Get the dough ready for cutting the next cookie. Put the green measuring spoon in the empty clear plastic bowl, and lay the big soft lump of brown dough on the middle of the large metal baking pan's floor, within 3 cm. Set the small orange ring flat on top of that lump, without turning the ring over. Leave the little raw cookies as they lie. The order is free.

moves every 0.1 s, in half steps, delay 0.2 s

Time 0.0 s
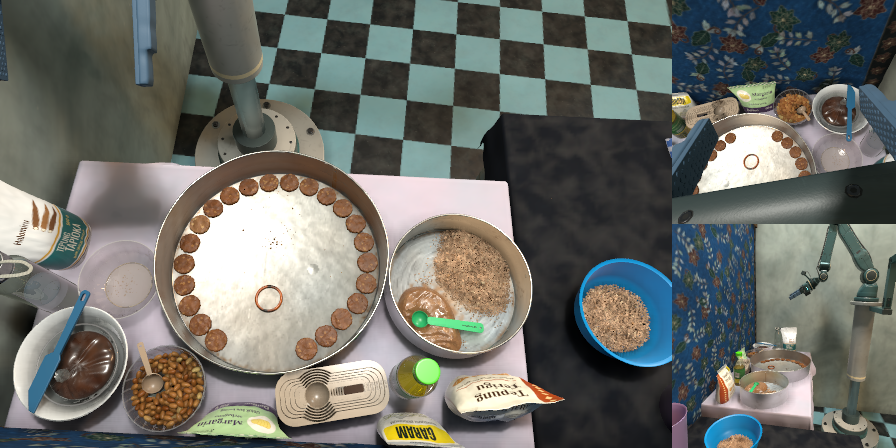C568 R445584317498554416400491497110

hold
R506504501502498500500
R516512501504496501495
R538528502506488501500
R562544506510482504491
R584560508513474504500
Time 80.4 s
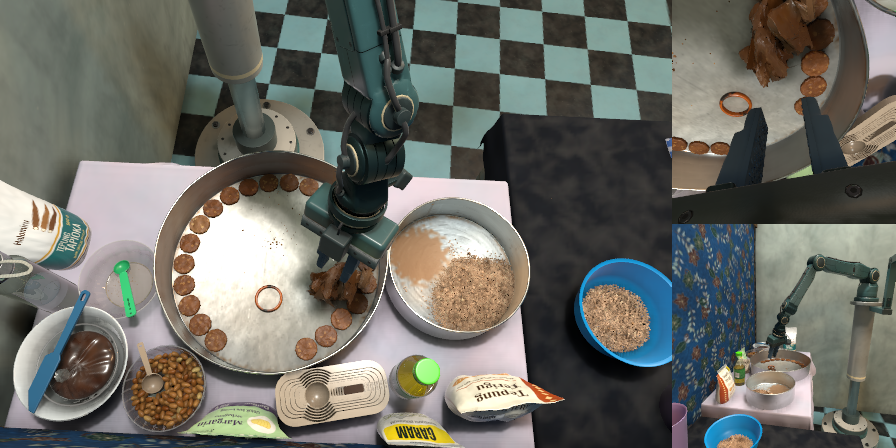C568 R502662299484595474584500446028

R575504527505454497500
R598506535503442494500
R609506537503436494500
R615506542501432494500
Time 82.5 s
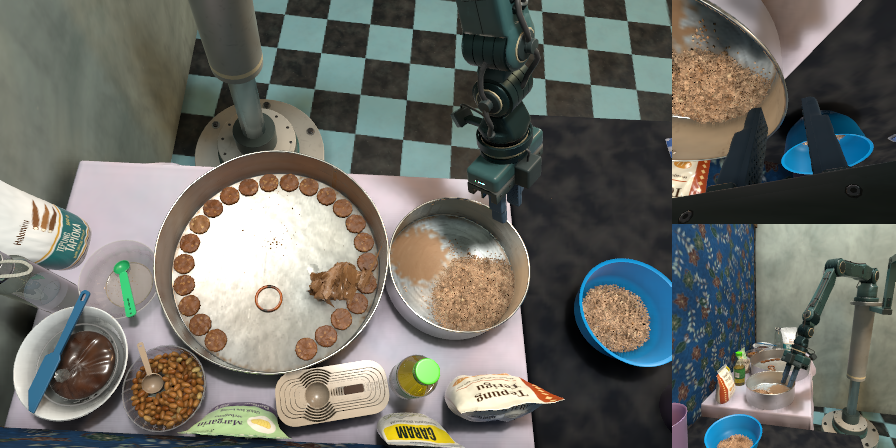C568 R569667324531591471569500573028

R504548503
R502536500500500500497
R502518500
R502506500
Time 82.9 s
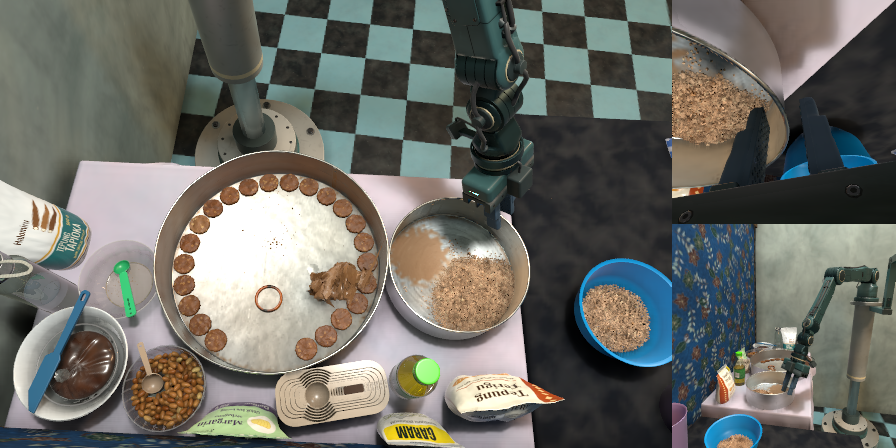C568 R570675325531591471568500573024

hold
R500500500500500500476
hold
hold
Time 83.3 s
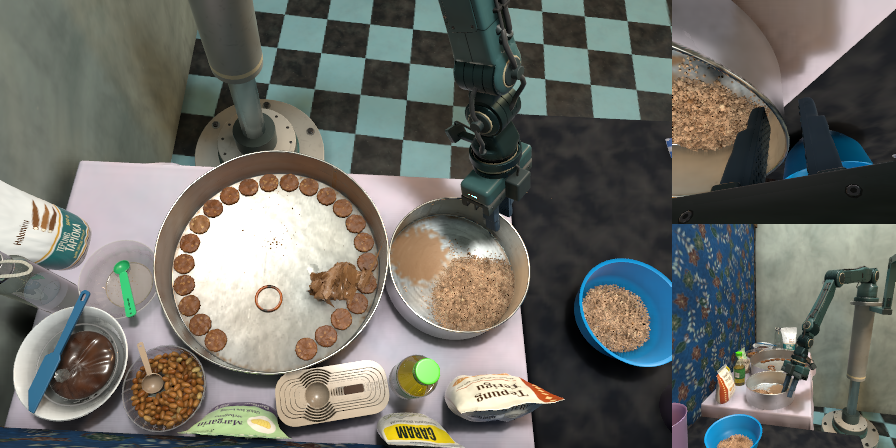C568 R570677325531591471568500573014

hold
hold
R495500503500492500500
R488500508500482500500
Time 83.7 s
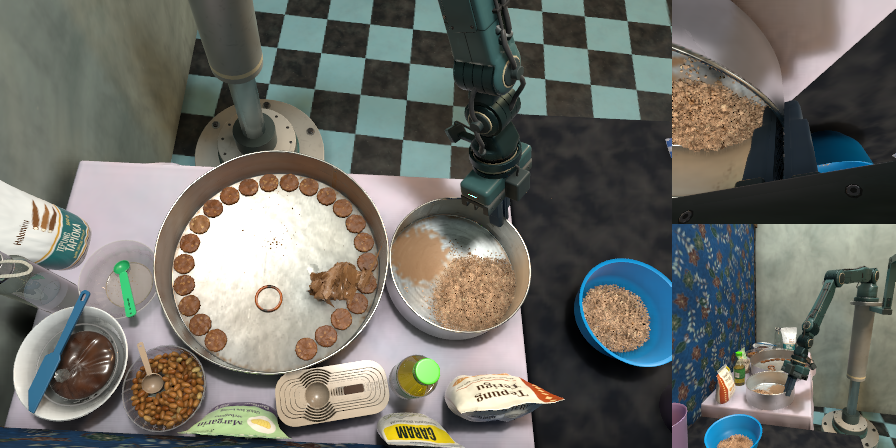C568 R570677325531591471568500573003

R482500511500474500500
R478500511500470500500
R476500512500468500500
R474500510498466500500
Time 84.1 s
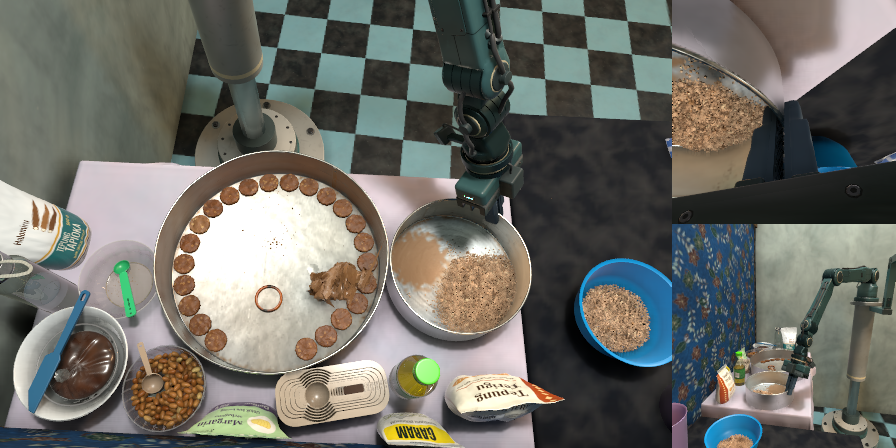C568 R568677326534591476559500581003

R474500510498466500500
R474500508498466500500
R475500506500466500500
R473500504500466500500
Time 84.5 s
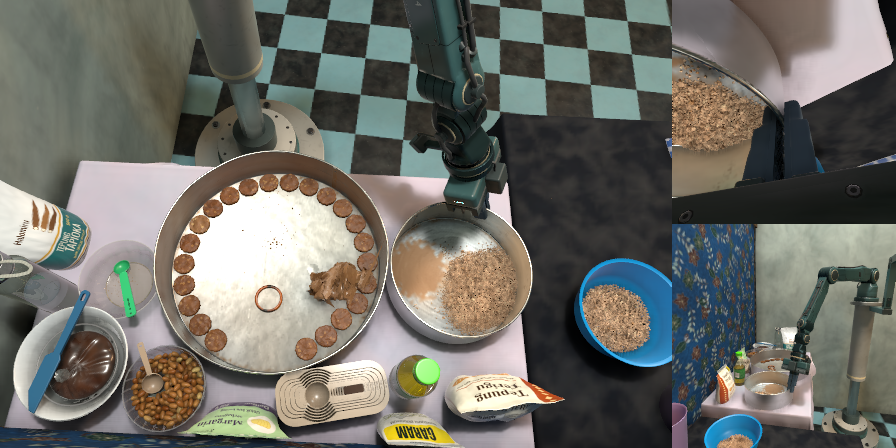C568 R563677328539591484539500592003

R471500503500468500500
R469500503500468500500
R469500501498468500500
R470500499498466500500
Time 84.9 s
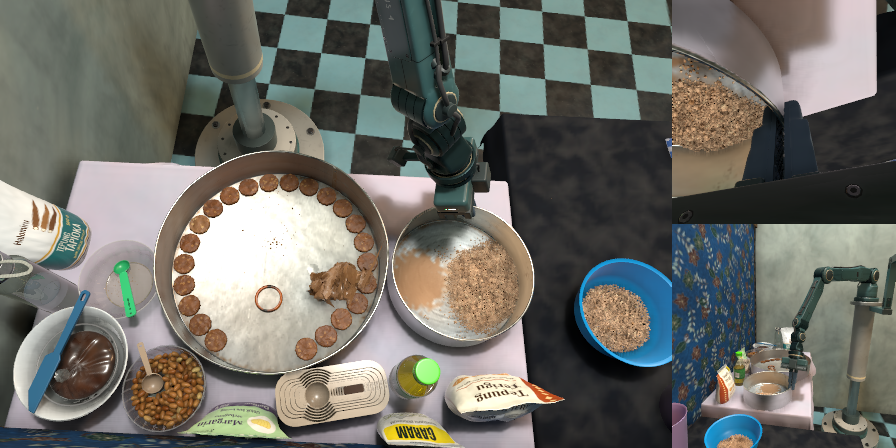C568 R557677329542591493517499598003

R468500497498466500500
R468500495500466500500
R469500493500468500500
R469500491498468500500
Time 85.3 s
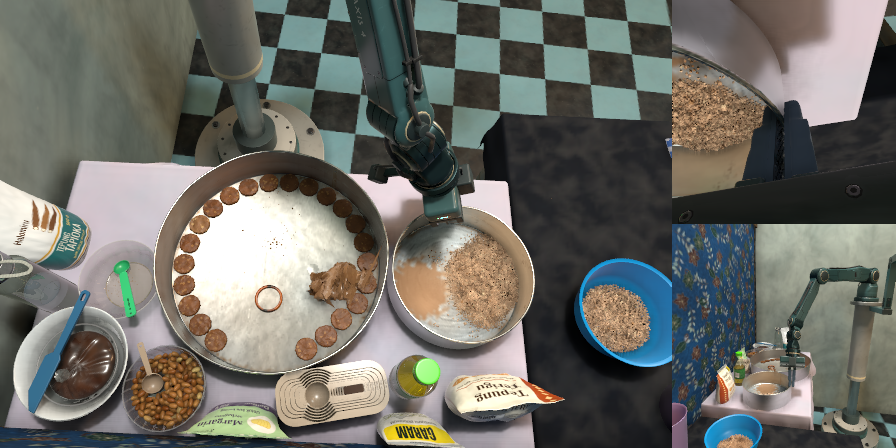C568 R551677329542590502495500600003

R469500489498468500500
R470500487498468500500
R470500485498468500500
R470500485500466500500
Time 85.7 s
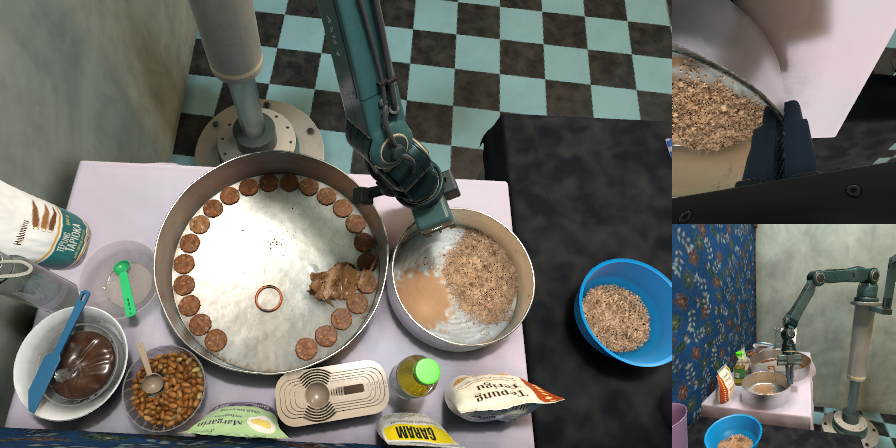C568 R545677327541591512473500596003

R470500483500466500500
R471500481498466500500
R473500479498468500500
R473500477498468500500
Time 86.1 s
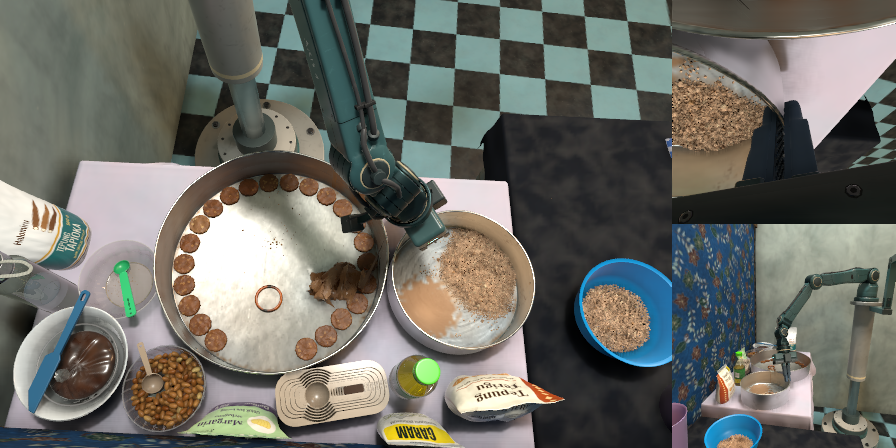C568 R540677324537590521452499588003

R477500480498472500500
R481500483498476500500
R488500488498486500500
hold
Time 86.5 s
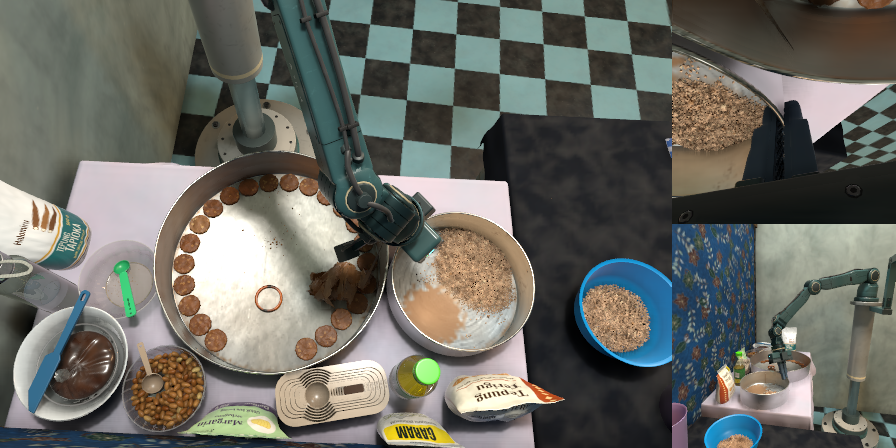C568 R535677320532591528435500576003

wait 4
R502500498
hold
hold
R502500498
hold
hold
R502500498500500500521
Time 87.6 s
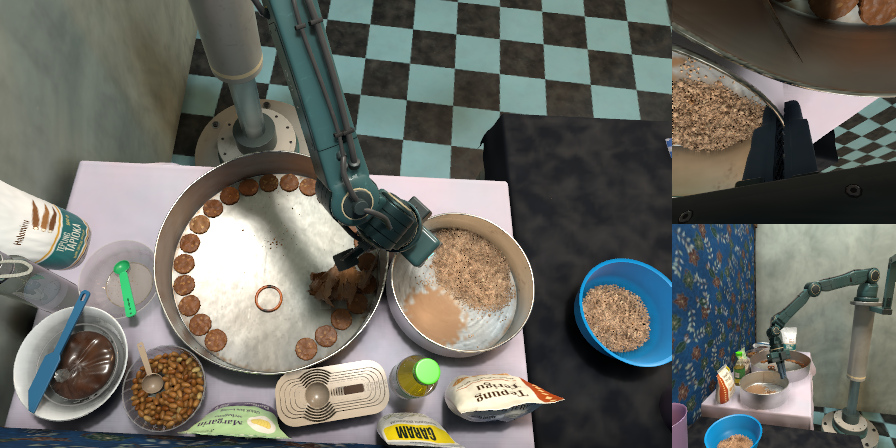C568 R534677319531591529432500573003

hold
hold
hold
hold
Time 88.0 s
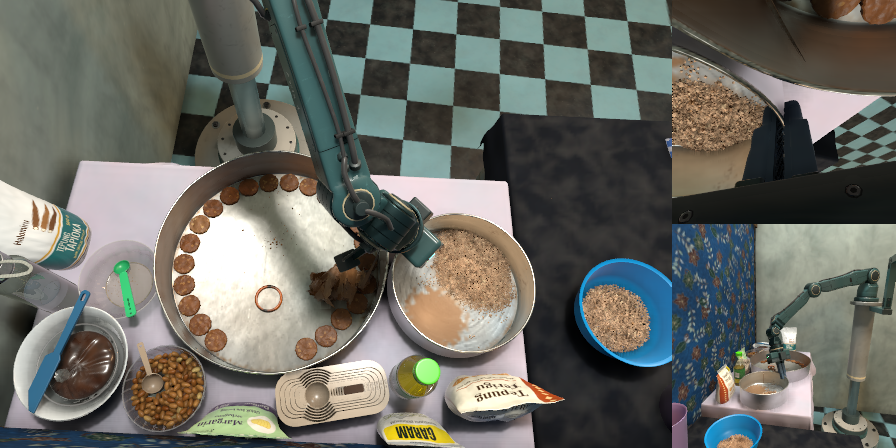C568 R534677319531591529432500573003

hold
R498494500
R498482500
R496464497496498499505
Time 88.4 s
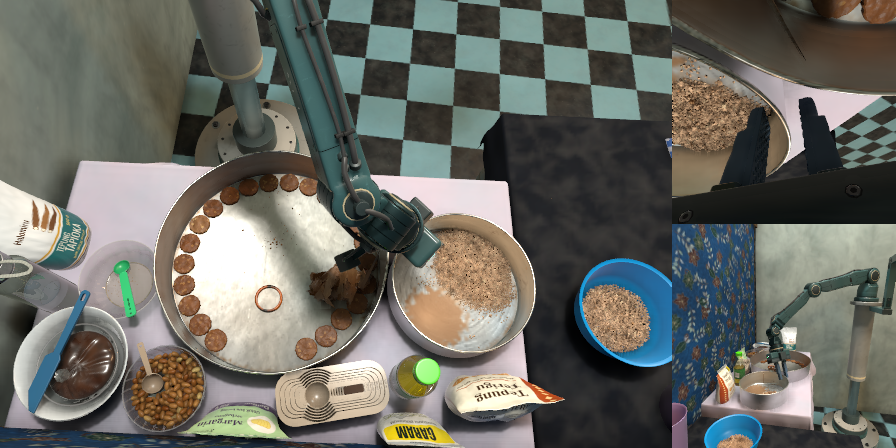C568 R534677319531591529432500573024

R491446494489494502500
R478446488479488505520
R463466480464480510500
R448488473453472516516
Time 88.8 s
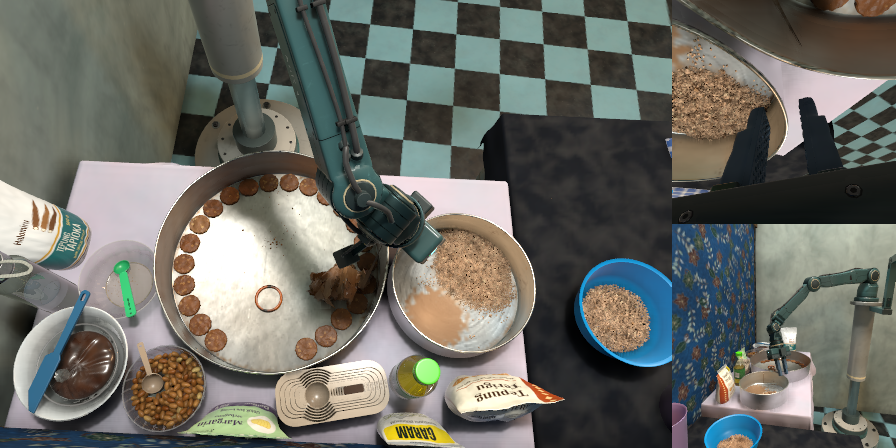C568 R533671319530591527431502572026

R441498468448468522500
R439502467447466524516
R439502465449466526500
R439502467451466528516
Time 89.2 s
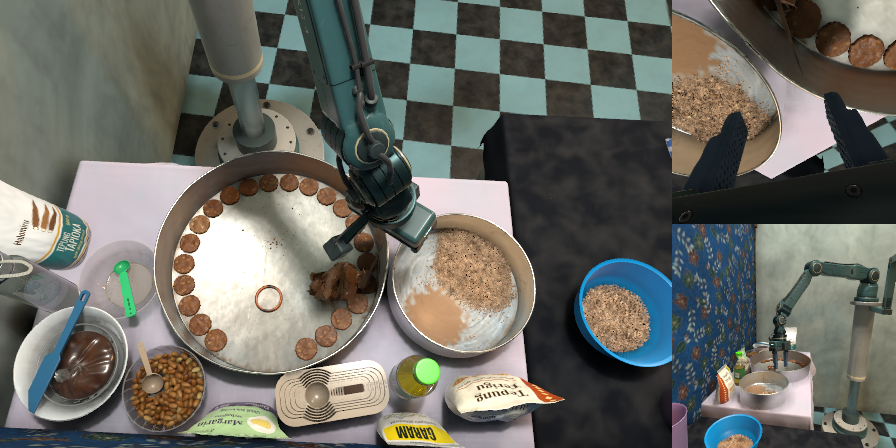C568 R525666314520598504420514558061

R439500465452466533500
R442500468454468533513
R448498469458472532500
R457498477467478527504
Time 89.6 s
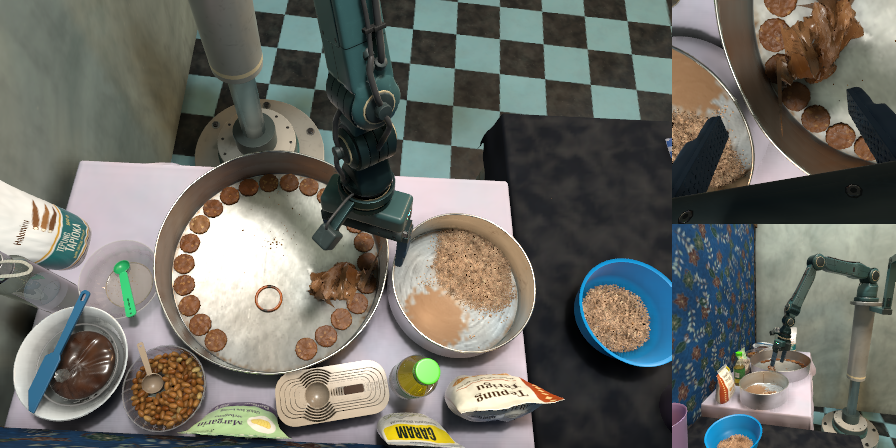C568 R513667307505597475406514533093

R470498483476484520500
R483500491486492512500
hold
R498500500498500502500
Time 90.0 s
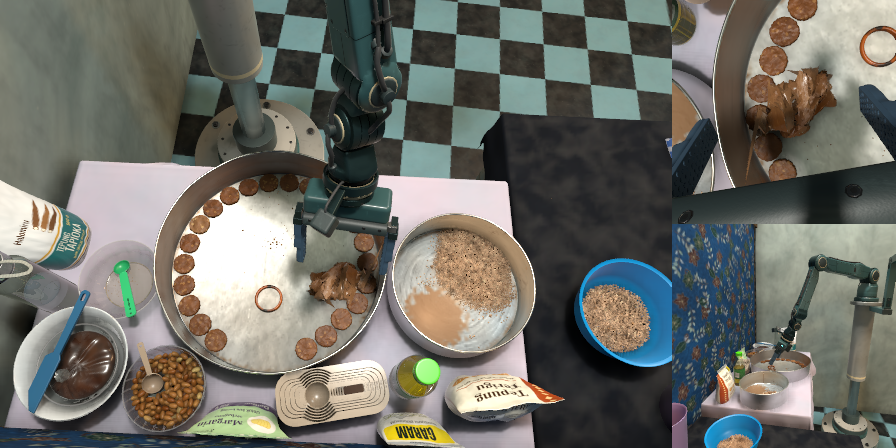C568 R505666302495588453401502515110

hold
hold
hold
hold
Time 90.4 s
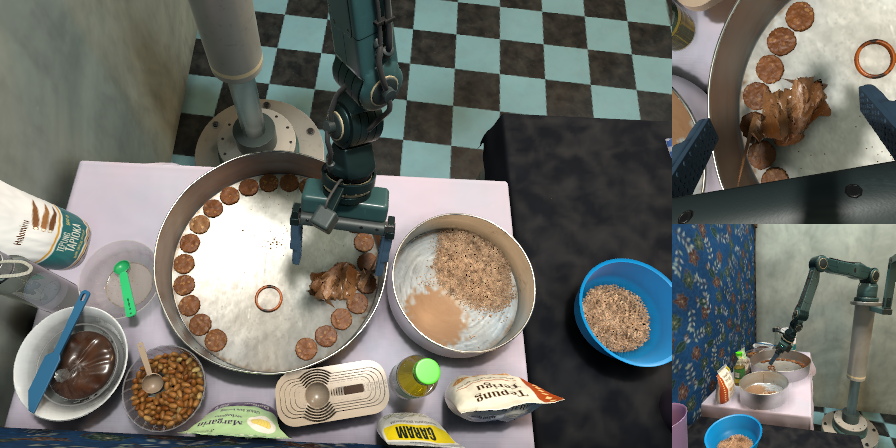C568 R504666302493586450401500514110

R500502500
R498502500
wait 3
R500510502
R500520502
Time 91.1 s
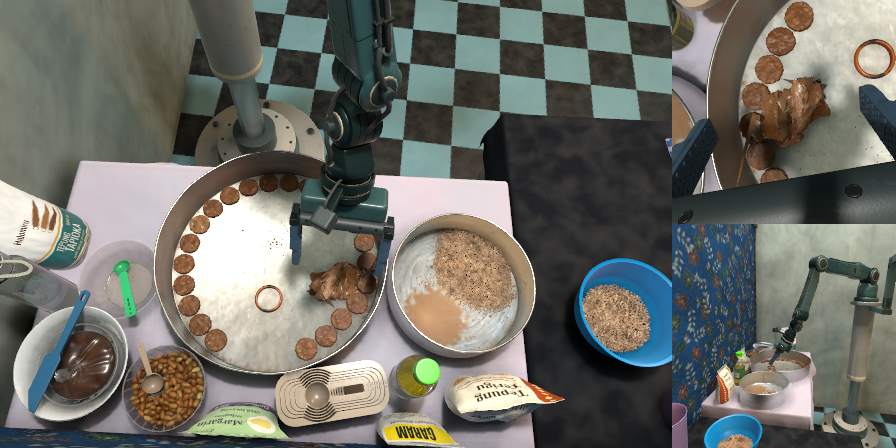C568 R503666302493586450401500514110

R500540502
R498554500
R498560502
R498556502
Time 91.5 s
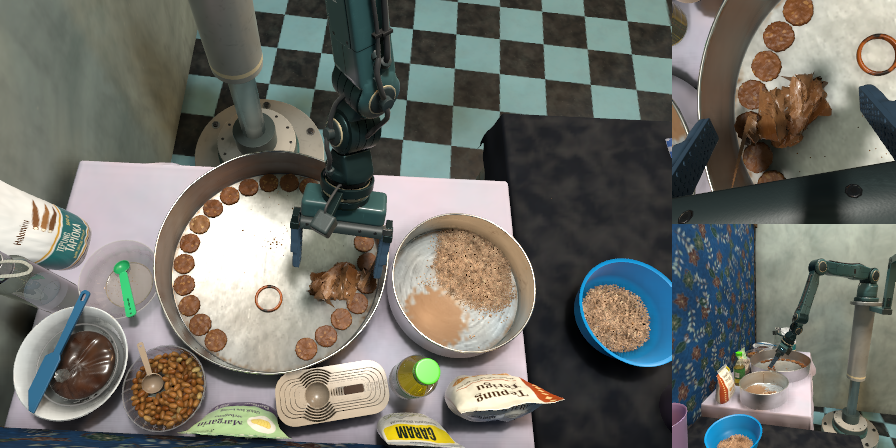C568 R503671302493587450401500514110

R500548502
R500540500
R500530500
R500524500
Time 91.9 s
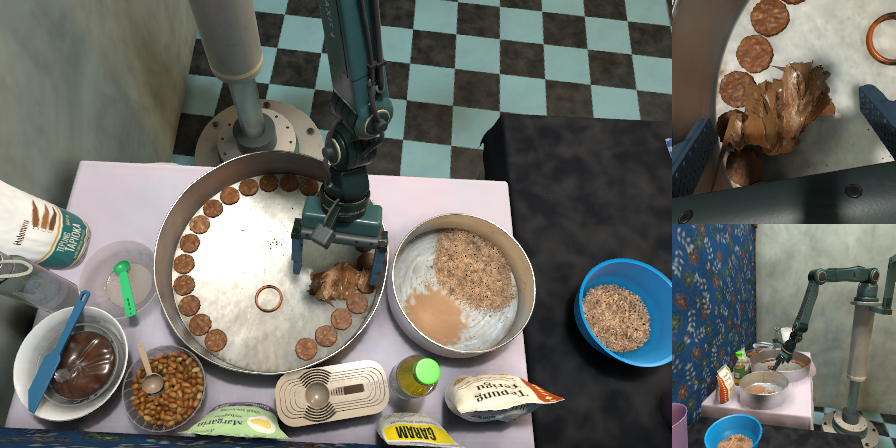C568 R503682302493587450401500514110

R500516500
hold
hold
hold
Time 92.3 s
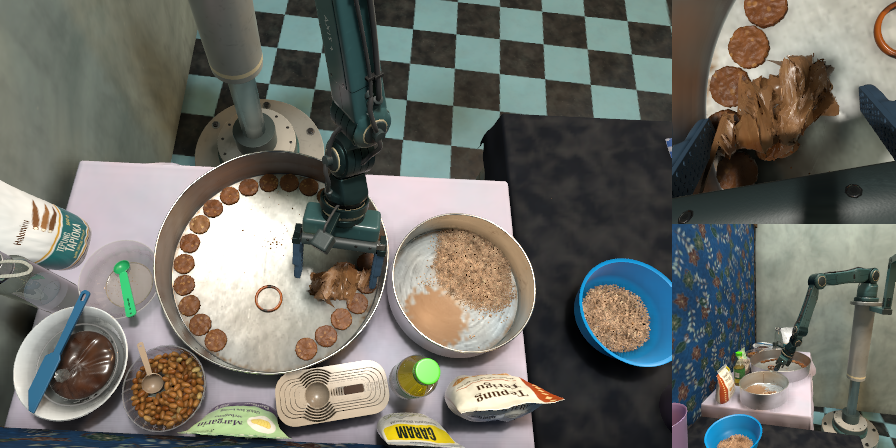C568 R503686302493586450401500514110

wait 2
R496500501500500500490
R490500500500500500478
R486500500
R486500500500500500480
R486502502
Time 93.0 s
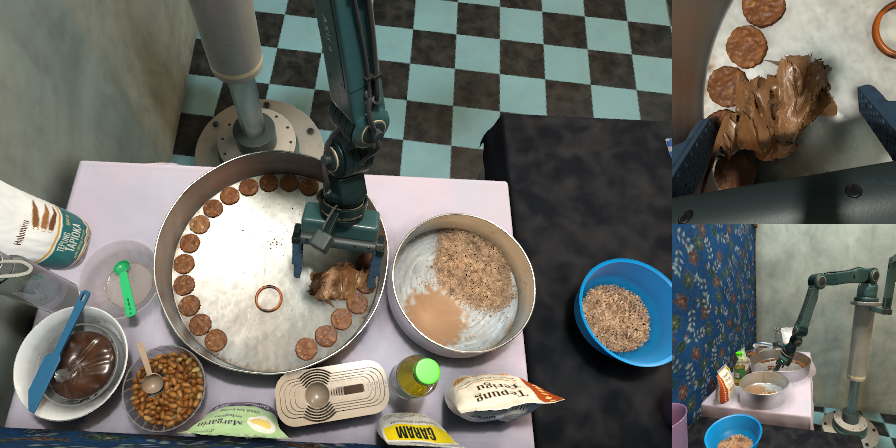C568 R502686302493586450401500514098

R486502502500500500491
R486504502
R485504504498500500493
R485506506498500502500
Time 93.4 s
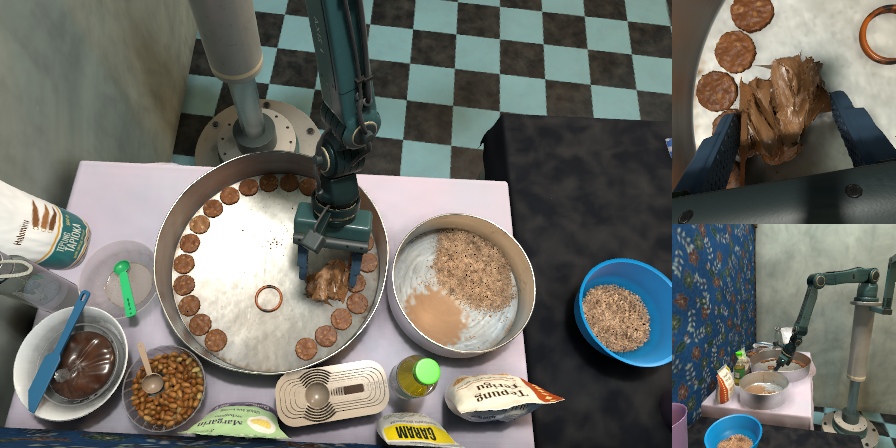C568 R500686302493586450401500514069

R483506505496500501493
R483506505496500501500
R483506507496500501495
R480504509
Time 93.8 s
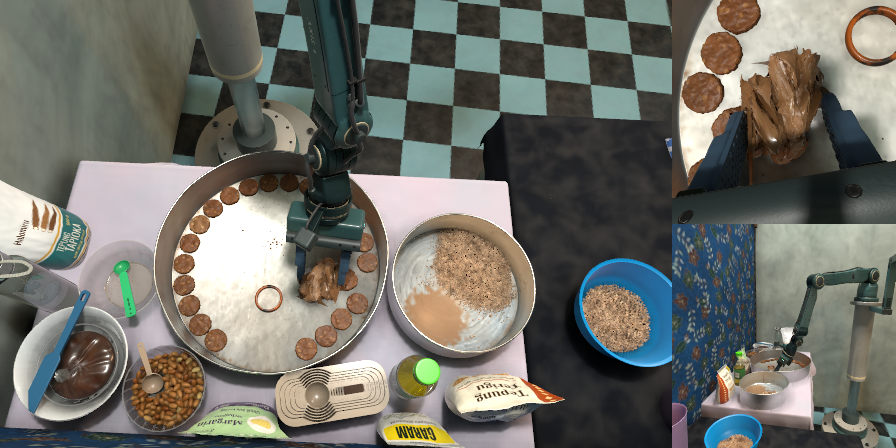C568 R497687303493586449401500514055

R476502510498500502496
R473502514498500502500
R473502514496500501497
R471502513496500501500
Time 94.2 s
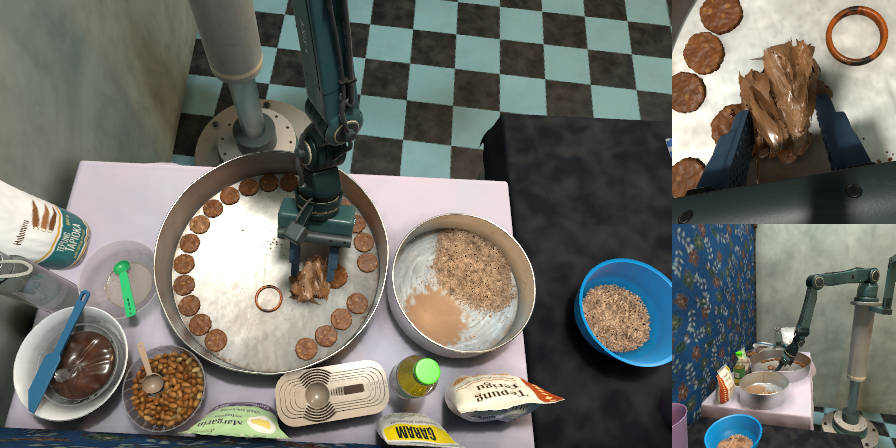C568 R493687304493584447401500514047

R469502513496500501497
R467502515
R467502515498500502497
R465502514498500502500
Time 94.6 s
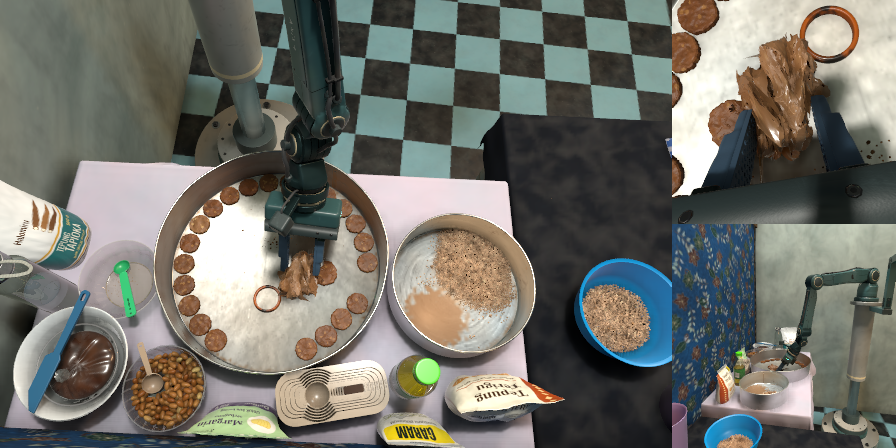C568 R488687307493583444401501513041

R463502514498500502500
R465502512498502502500
R472502511
R483502507498500502500
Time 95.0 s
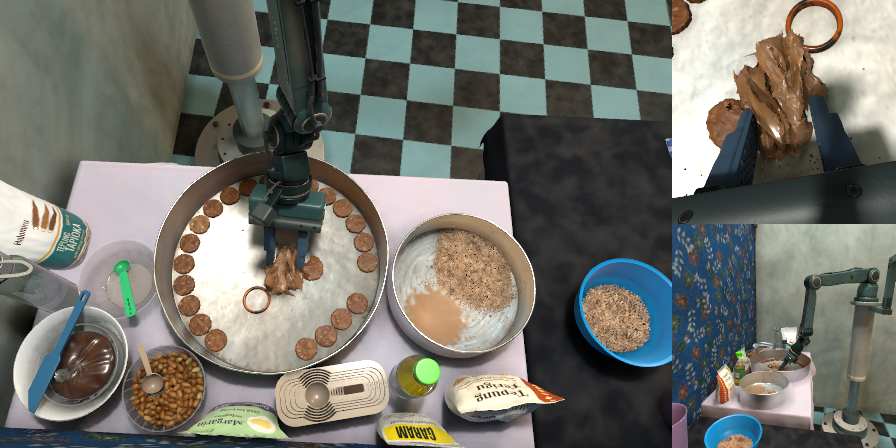C568 R482687309493582443401501513039

hold
hold
hold
hold
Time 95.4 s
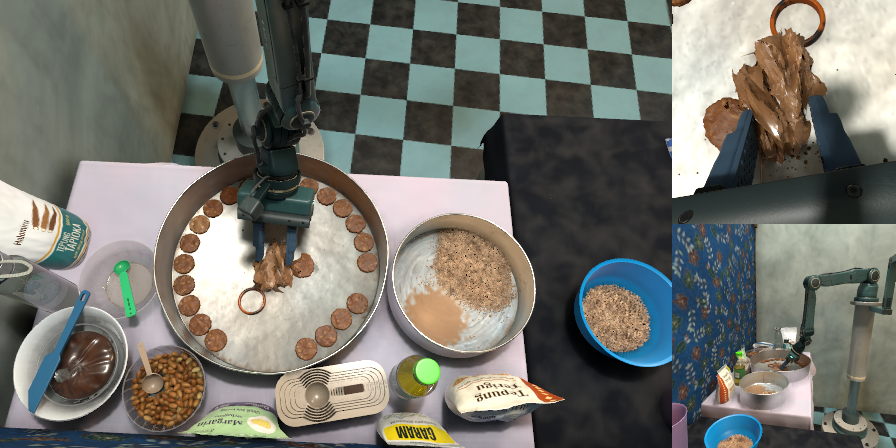C568 R478687311492581441401500514039

hold
hold
hold
hold
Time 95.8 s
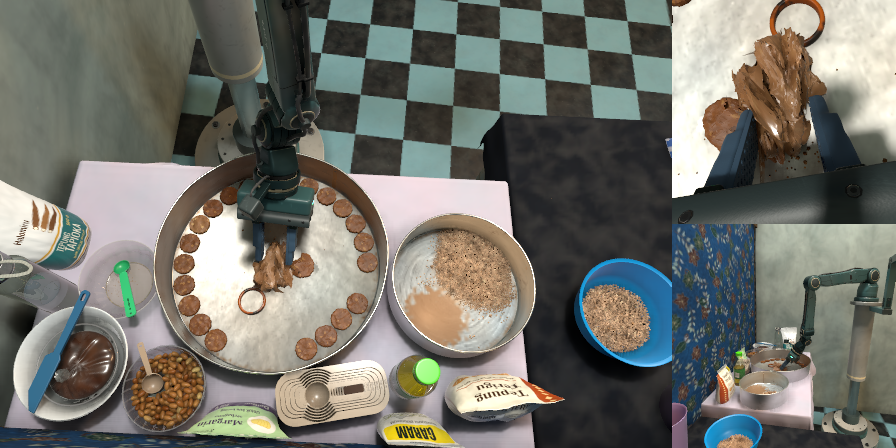C568 R478687311492581441401500514039

hold
hold
hold
hold
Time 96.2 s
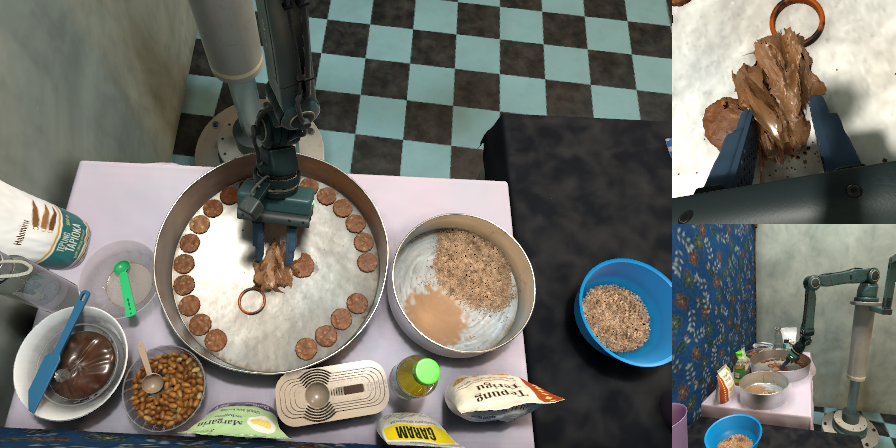C568 R478687311492581441401500514039

hold
hold
hold
hold
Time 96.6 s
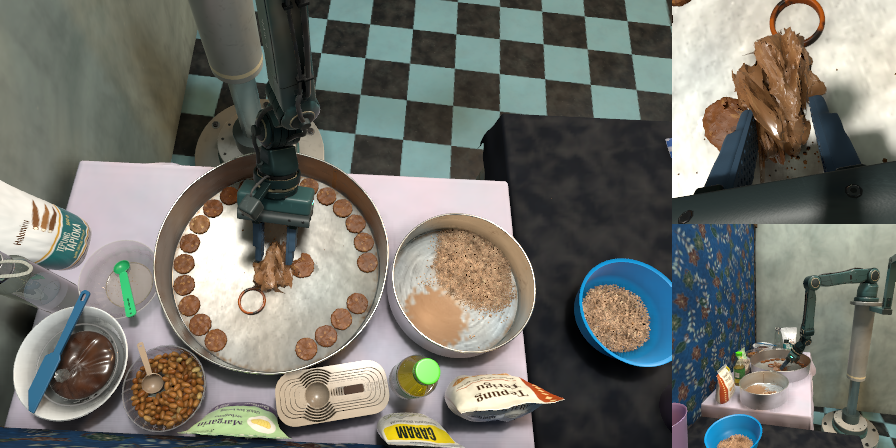C568 R478687311492581441401500514039

hold
hold
hold
hold
